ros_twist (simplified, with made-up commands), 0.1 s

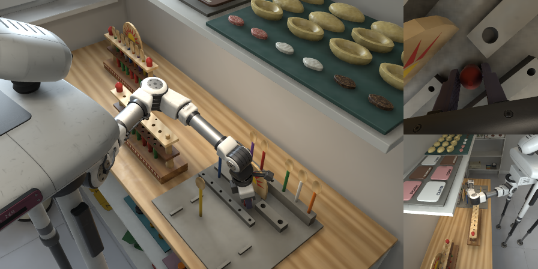R 632 -285 29, 15 -15 -98, -67 -74 1, 31. Base. Camera -81 -675 1101, 55 47 -69, 65 -76 0

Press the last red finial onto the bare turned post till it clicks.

twist: {linear: {x: 0.000, y: 0.000, z: 0.000}, angular: {x: 0.00, y: 0.00, z: 0.00}}
gripper: {position: 0.000}
cmd_vel: {linear: {x: 0.000, y: 0.000}, angular: {z: 0.00}}
